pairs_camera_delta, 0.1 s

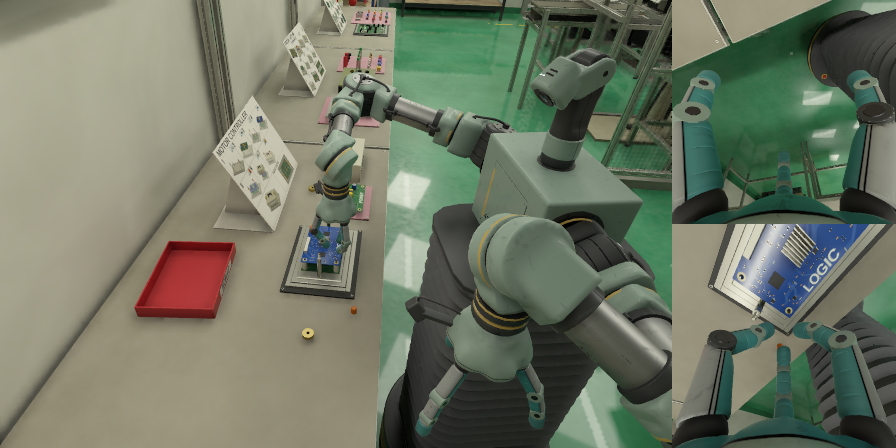R -2 49 1071, -1 80 60, 100 1 0, 26, tips 0 -21 147, 18 10 146, -19 10 146. L 176 219 560, -1 79 61, -7 -61 79, 142, tips 0 82 147, 71 -41 147, -71 -41 147. Base. Camera 823, 1 -79 -61

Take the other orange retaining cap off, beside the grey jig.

R: position x=-28 y=-40 z=+47 rotation rx=+0.1 ry=-1.6 rz=-1.3 grip=+1 thumb thumb_x=+0 thumb_y=+0 thumb_z=+0 index index_x=+0 index_y=+0 index_z=+0 middle middle_x=-1 middle_y=+0 middle_z=+0 | L: position x=+0 y=+0 z=+0 rotation rx=+0.0 ry=+0.0 rz=-0.1 | base forward=+0 left=+0 turn_left=+0.0
